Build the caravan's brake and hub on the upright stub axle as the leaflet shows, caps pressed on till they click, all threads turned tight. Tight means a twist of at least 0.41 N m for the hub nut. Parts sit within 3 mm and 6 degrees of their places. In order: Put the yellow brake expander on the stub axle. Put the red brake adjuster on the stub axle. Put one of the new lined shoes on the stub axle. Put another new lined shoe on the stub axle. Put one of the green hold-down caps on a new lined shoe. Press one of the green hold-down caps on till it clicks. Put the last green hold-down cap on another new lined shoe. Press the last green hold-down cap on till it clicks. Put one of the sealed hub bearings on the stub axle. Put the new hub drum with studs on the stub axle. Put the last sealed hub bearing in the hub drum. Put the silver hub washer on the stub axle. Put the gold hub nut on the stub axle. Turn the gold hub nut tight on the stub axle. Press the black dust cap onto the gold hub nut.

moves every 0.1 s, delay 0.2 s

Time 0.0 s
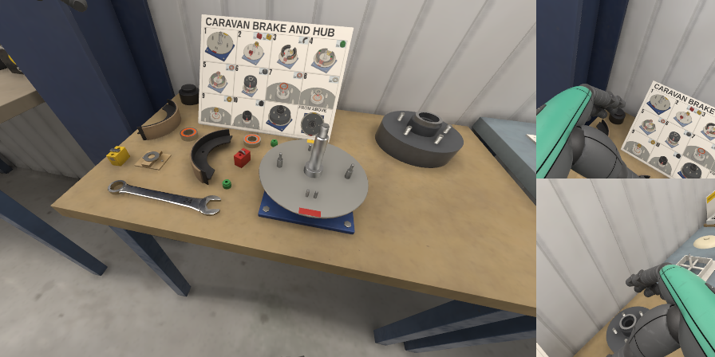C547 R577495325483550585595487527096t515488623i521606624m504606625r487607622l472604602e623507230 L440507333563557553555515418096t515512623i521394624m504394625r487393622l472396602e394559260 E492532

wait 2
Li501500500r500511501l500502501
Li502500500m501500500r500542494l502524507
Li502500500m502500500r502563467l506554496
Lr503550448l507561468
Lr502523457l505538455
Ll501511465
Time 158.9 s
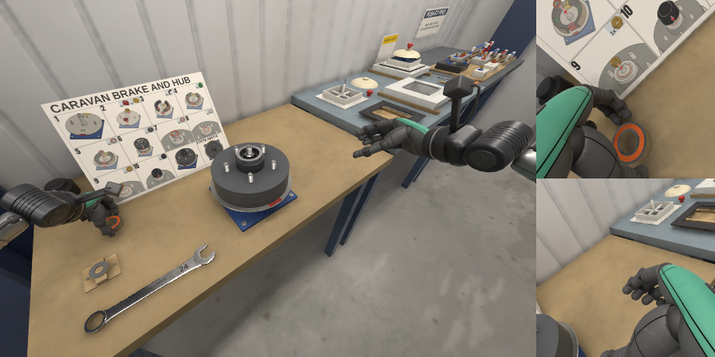C544 R552567356424557531538501593075t515502625i521591625m504592626r488592622l472593608e623550245 L393616331500600500546500411060t515490624i524415625m506415625r490460566l479461560e379569227 E500536

L500500500t500495500i500505500m500505500
Lt500496500i500505500m500505500
Lt500496500i500505500m500505500
Lt500496500i500505500m500505500
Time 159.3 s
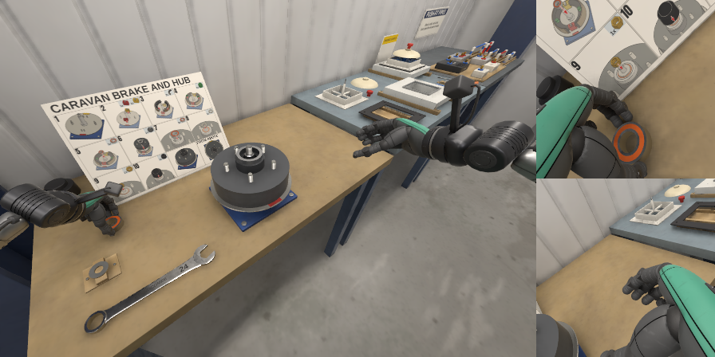C544 R552567356424557531538501593075t515502625i521591625m504592626r488592622l472593608e623550245 L393617331500600500546500411051t515486624i524420625m506420625r490460566l479461560e379569227 E500536

Lt500501500i500505500m500505500
Lt500499500i500501500m500501500
Lt500492499i500502499m500503499r500500499l500500499
Lt501483498i499504499m500505498r500500497l501500497
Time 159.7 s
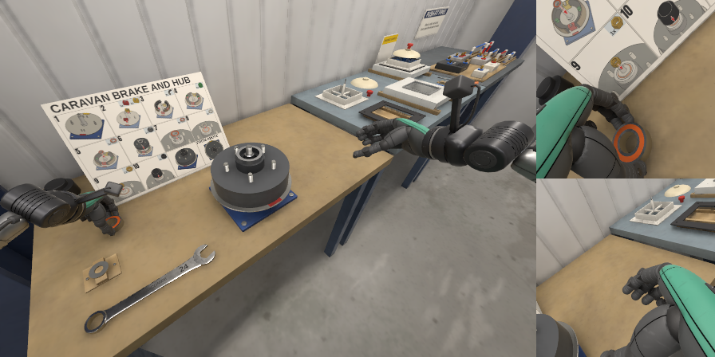C544 R552567356424557531538501593075t515502625i521591625m504592626r488592622l472593608e623550245 L393616331500600500546500411046t515486624i524426625m506425626r490460566l479461560e379569227 E500536

Lt501481497i499507499m500507498
Lm500508498r500500497l501499497
Lt501483497i499509499m500510498r500500497l501500498
Lr500500497l500500498
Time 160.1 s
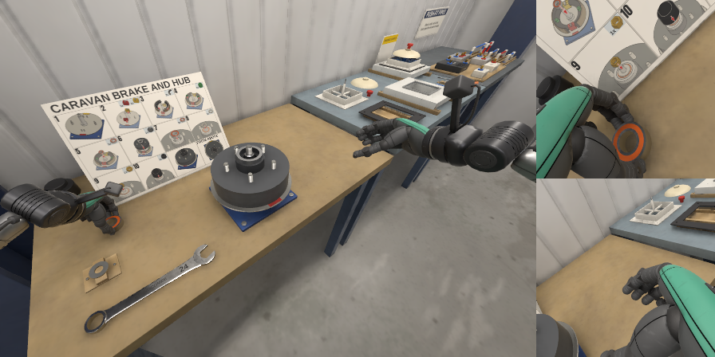C544 R552567356424557531538501593075t515502625i521591625m504592626r488592622l472593608e623550245 L393617331500600500546500411043t515483624i524425625m506424625r490460563l479461557e379569227 E500536

Lr500500497l500500498
L500496500
L502483500t501482497r500499497l500499498
L507470502
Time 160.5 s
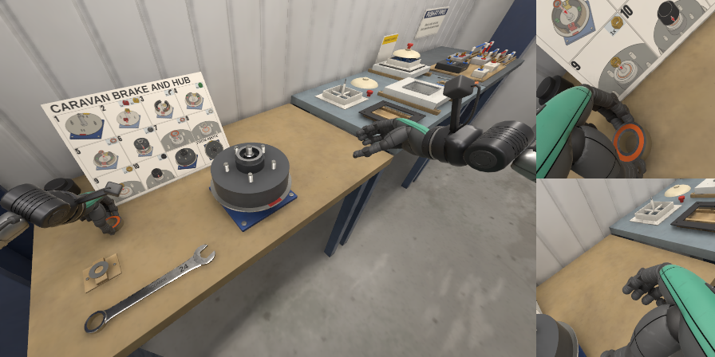C544 R552567356424558531538501593075t515502625i521591625m504592626r488592622l472593608e623550245 L393616331500600500546500411043t515483624i524426625m506425625r490460560l479460554e379569227 E500536

L522466507500502500500e496492516
L537468512500504499500r500499498l500499498
L545472515500505500500
L548474516500505500500
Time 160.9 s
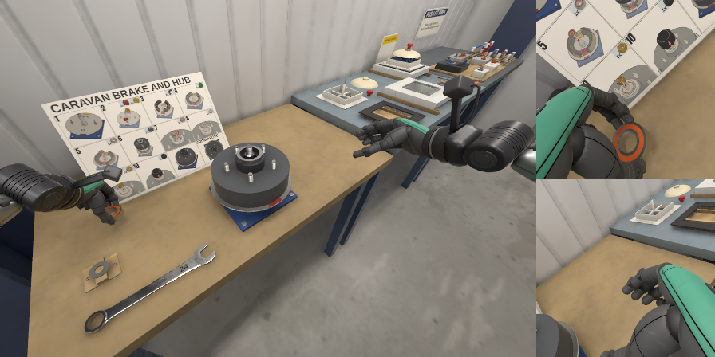C544 R552567355424558531538500593075t515502625i521591625m504592626r488592622l472593608e623550245 L399605333500600500544500410043t515483624i524426625m506425625r490459558l478459552e378566231 E500536

L548475516500505500500r499498499
L548475516500506499500
L548475516500506499500
L548475516500505500500
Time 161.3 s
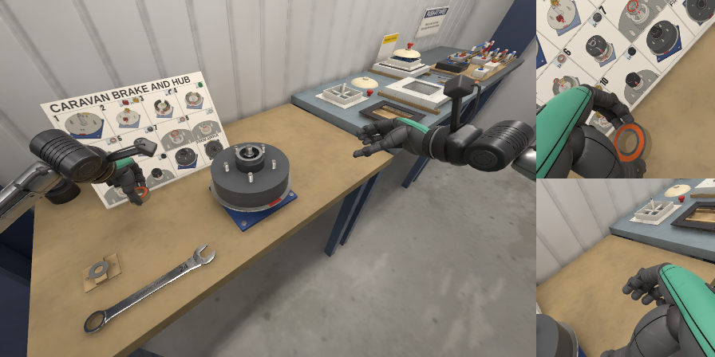C544 R552567355424558531538501593075t515502625i521591625m504592626r488592622l472593608e623550245 L422593341500600500537500407043t515483624i524426625m506425625r490457556l478459551e386572251 E500536

L548475516500505500500
L548475515500505500500
L547475515501505499500
L547475515501505499500
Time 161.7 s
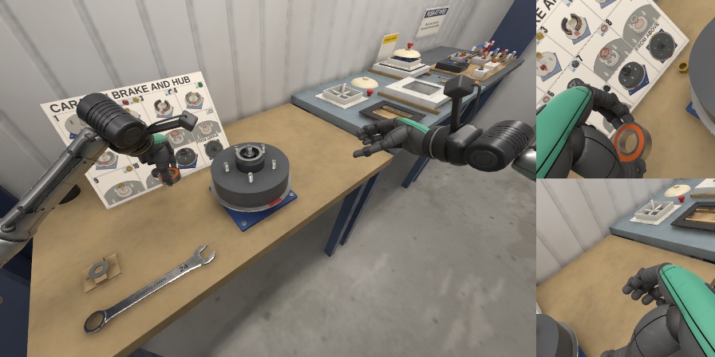C544 R552567355424558531538501593075t515502625i521591625m504592626r488592622l472593608e623550245 L439584347500600499531499405043t515483624i524426625m506425625r490457556l478459551e395574264 E500536

L547475515500505500500
L548475515500506500500
L548476515500506500500
L547476515500505499500
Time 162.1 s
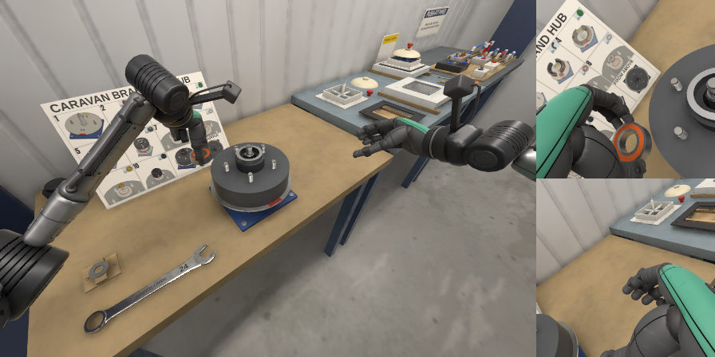C544 R552567355424558531538500593075t515502625i521591625m504592626r488592622l472593608e623550245 L460574354500600499523499403043t515483624i524426625m506425625r490457556l478459551e409571280 E500536

L545476515500505499500
L541481513501504500500e531479518
L529497509501503500500
L515510505
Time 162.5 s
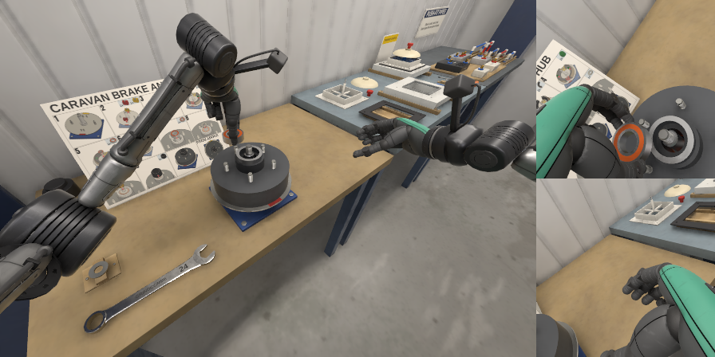C544 R552567355424558531538501593075t515502625i521591625m504592626r488592622l472593608e623550245 L479564360501600499516499401043t515483624i524426625m506425625r490457556l478459551e425564292 E500536

L504510502
L500503500
hold
hold
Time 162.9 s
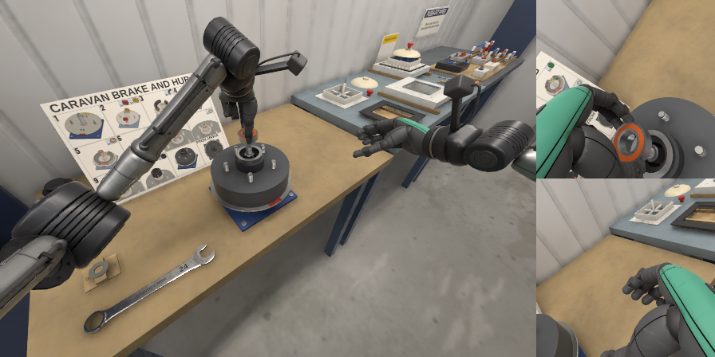C544 R552567355424558531538501593075t515502625i521591625m504592626r488592622l472593608e623550245 L485566363501600499514499401043t515483624i524426625m506425625r490457556l478459551e431562294 E500536

hold
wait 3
L500504497
L500509496
L500513496501500501500
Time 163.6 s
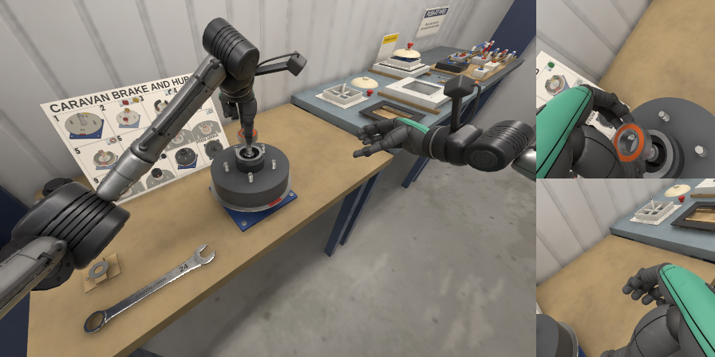C544 R552567355424558531538501593075t515502625i521591625m504592626r488592622l472593608e623550245 L485567362501600500514499401043t515483624i524426625m506425625r490457556l478459551e430562293 E500536

L500513498
L501515498
L501515499
L500511500
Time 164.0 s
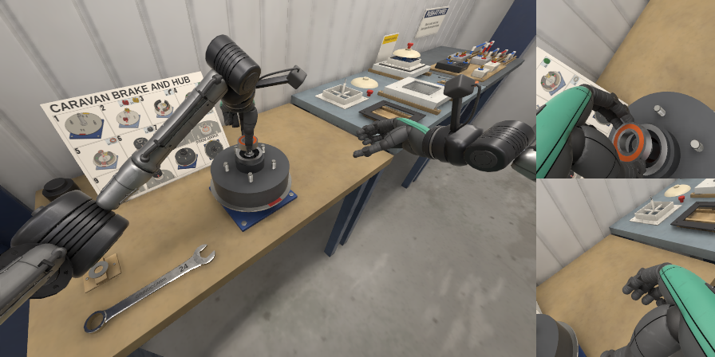C544 R552567355424558531538501593075t515502625i521591625m504592626r488592622l472593608e623550245 L485572361500600500514500401043t515483624i524426625m506425625r490457556l478459551e429566291 E500536

L499505500
hold
L500500499
hold
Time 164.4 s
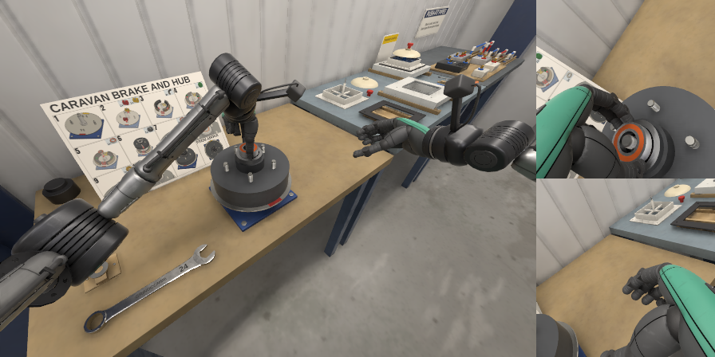C544 R552567355424558531538501593075t515502625i521591625m504592626r488592622l472593608e623550245 L485576361500600500514500401043t515483624i524426625m506425625r490457556l478459551e429568290 E500536

L501500499
L501500500
L500500501
L499501501
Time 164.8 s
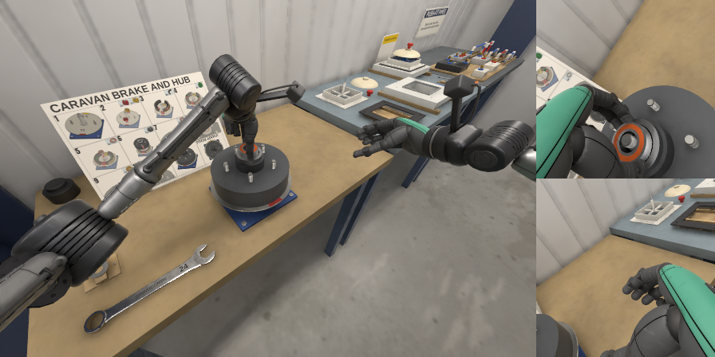C544 R552567355424557531538501593075t515502625i521591625m504592626r488592622l472593608e623550245 L485577361500600500514500401043t515483624i524426625m506425625r490457556l478459551e429568291 E500536

L499502500t500486498i500506499m500507498
L499502499t500495500i500502500m500502500
Lt500501500i500499500m500499500
Lt500501500i499498500m500499500
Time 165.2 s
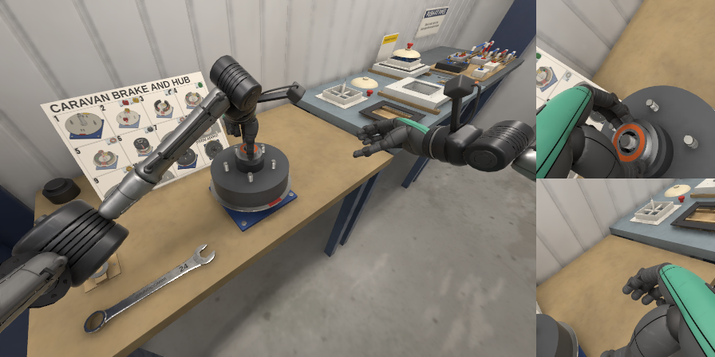C544 R552567355424557531538501593075t515502625i521591625m504592626r488592622l472593608e623550245 L485577361500600501514501401043t515484624i524426625m506425625r490457556l478459551e429568290 E500536

Lt500501500i499498500m500498500
Lt500502500i500498500m500497500
Lt500505500i500493500m500493500r500501501l500501501
Li500491500m500491500r500501502l501502503
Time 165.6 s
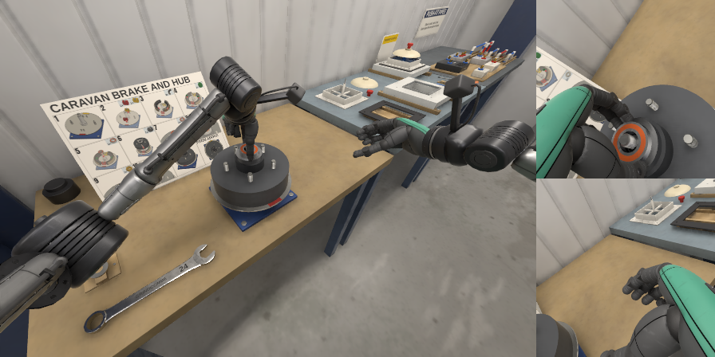C544 R552567355424557531538501593075t515502625i521591625m504592626r488592622l472593608e623550245 L485577361500600501514501401047t516486625i524424626m506423625r490457556l478459551e429568290 E500536

Li500493500m500492500r500502506l501502505
Li500498500m500497500r500501504
Li500501500m500501500
Lm500502500r500502503l500500502
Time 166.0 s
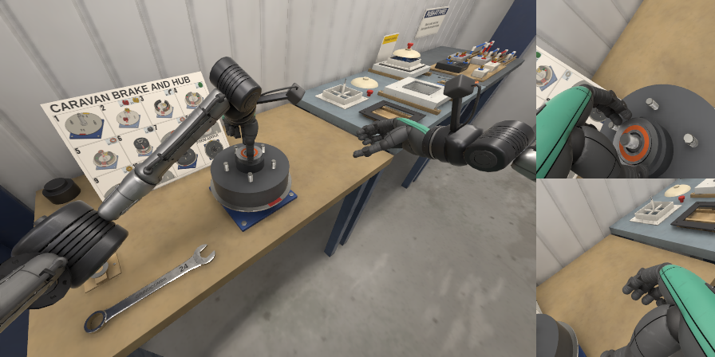C544 R552567355424557531538501593075t515502625i521591625m504592626r488592622l472593608e623550245 L485577361500600500514500401060t516490625i524415626m506415625r490459559l478461554e429568290 E500536

Lt499500500m500502500r500502503
Lr500501503l500500502
hold
L500498500r500499502l501500502
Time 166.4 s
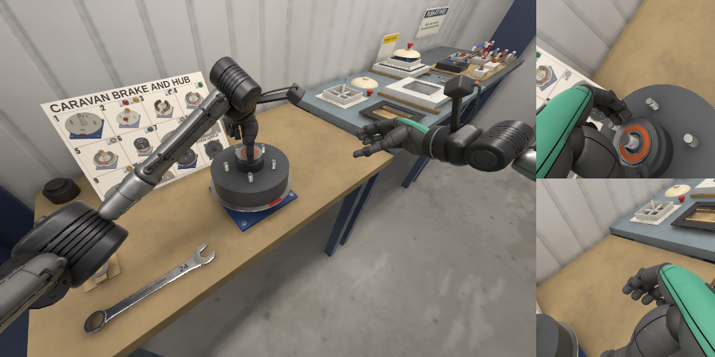C544 R552567355424557531538501593075t515502625i521591625m504592626r488592622l472593608e623550245 L485577361500600500514500401060t515491625i524416626m506416625r490461564l478461558e429568290 E500536

L500488500
L500476500
L500472499
L500476499
L500486500
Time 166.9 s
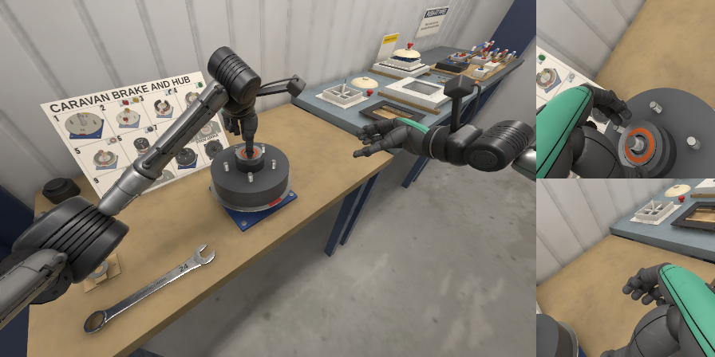C544 R552567355424558531538501593075t515502625i521591625m504592626r488592622l472593608e623550245 L485573361500600500514500401060t515491625i524416626m506416625r490460566l479461559e430566292 E500536

L500495500
hold
hold
Li500499500m500501500
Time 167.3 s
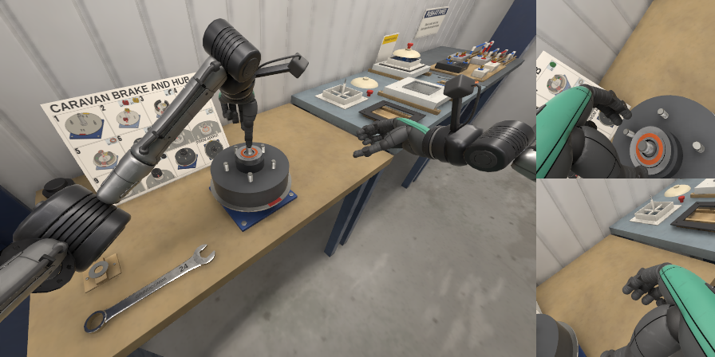C544 R552567355424557531538501593075t515502625i521591625m504592626r488592622l472593608e623550245 L485566361500600500514500401060t515491625i524416626m506416625r490460566l479461559e431563293 E500536

Lt500505501i498493501m499512496
Lt500513500i495486500m499529481
Lt501518499i494482499m500535463
Lt501516498i494486498m501524459
Lm501511473
